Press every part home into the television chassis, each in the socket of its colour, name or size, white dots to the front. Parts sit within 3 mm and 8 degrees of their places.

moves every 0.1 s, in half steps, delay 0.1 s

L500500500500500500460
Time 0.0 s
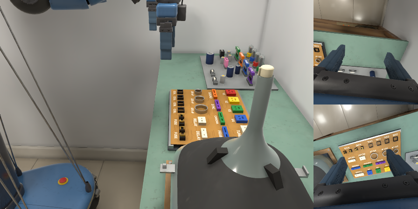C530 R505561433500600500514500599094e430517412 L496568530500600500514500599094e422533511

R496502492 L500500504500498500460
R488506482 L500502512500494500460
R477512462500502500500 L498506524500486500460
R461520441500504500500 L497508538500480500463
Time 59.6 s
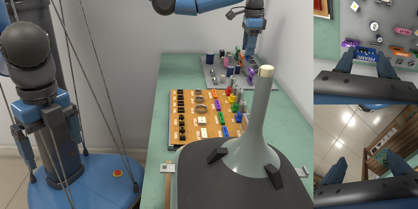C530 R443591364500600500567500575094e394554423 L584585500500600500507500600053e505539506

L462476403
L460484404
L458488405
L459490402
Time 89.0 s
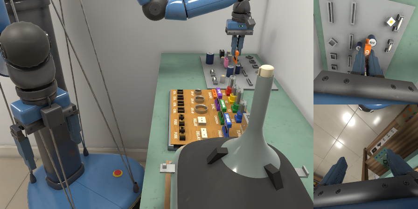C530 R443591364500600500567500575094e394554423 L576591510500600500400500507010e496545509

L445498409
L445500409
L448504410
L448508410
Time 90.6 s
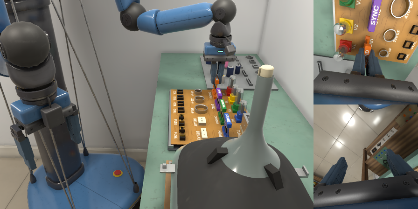C530 R443591364500600500567500575094e394554423 L548599462500600500400500506010e478551499

L499512503
L498516501
L496524502
L496534502
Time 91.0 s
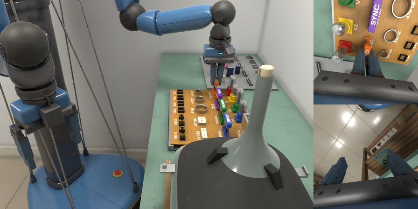C530 R443591364500600500567500575094e394554423 L548600463500600500400500506010e477551499

L495544503
L495544504
hold
hold
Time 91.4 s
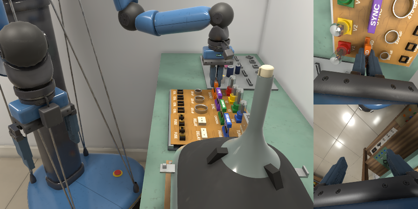C530 R442591364500600500567499575094e394554424 L547602462502600500400502506010e477551499

L496522502
L498508501
L498502501
L498496501
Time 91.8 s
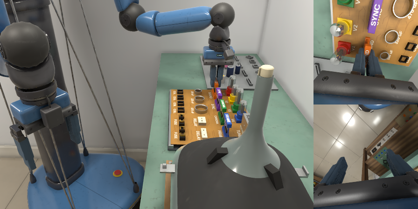C530 R443591364500600500567500575094e394554424 L547602462500600500400500506010e477551499

L498494501
hold
hold
L498494501500500500511
hold
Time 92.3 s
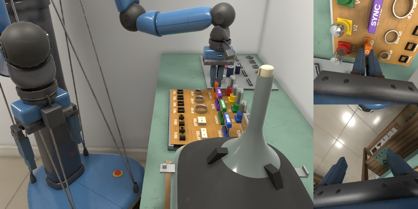C530 R443591364500600500567500575094e394554423 L548602462500600500400500506010e477551499

hold
hold
hold
hold
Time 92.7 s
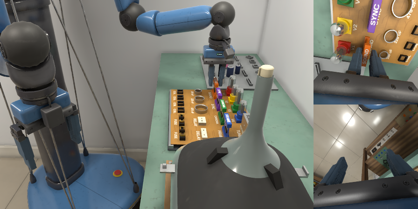C530 R443591364500600500567500575094e394554423 L547601463500600500400500506021e477551499

L500494500
L500482500
L503470505
L506462517
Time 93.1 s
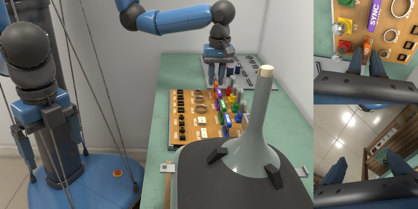C530 R443591364500600500567500575094e394554423 L547600463500600500400500506021e477551499

L515464542500500500503
L525476570
L534488588
L536496598
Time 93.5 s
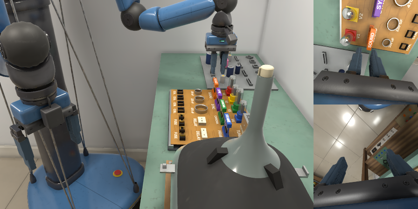C530 R443591364500600501567500575094e394554423 L551592471500600500400500506021e478551501

L539502603
L539506603
L538506601
L538508601502502499500
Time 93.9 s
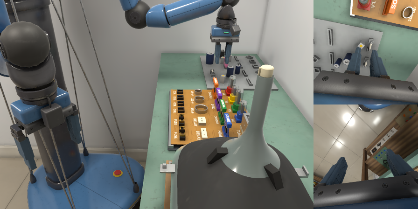C530 R443591364500600500567500575094e394554423 L559592494500600499400500506024e482550506

L538512601
L538514601
L537520595
L532524584
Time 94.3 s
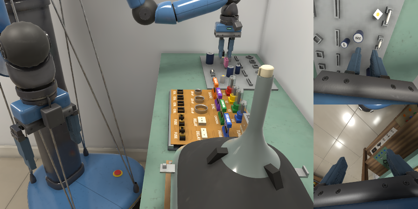C530 R443591364500600500567500575094e394554423 L567595516500600500400500507024e488548512

L525526563
L514526535
L505518515
L502506504
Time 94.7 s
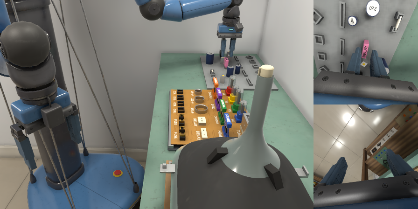C530 R443591364500600500567500575094e394554423 L573601530500600500400500507024e494545517

hold
hold
L500500500
L500508500
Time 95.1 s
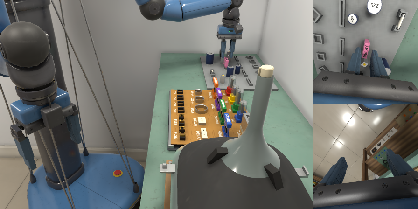C530 R443591364500600500567500575094e394554423 L573602531500600500400500507024e494545517

L499522498500502500500
L499530498
L500532500
L500524500
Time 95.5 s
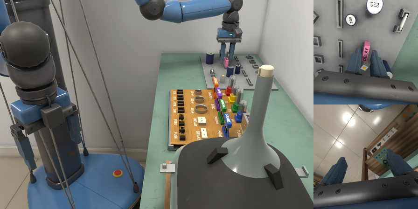C530 R443591364500600500567500575094e394554423 L573605530500600500400500508024e494545517

L500510500
hold
hold
L500500500500500500475
hold
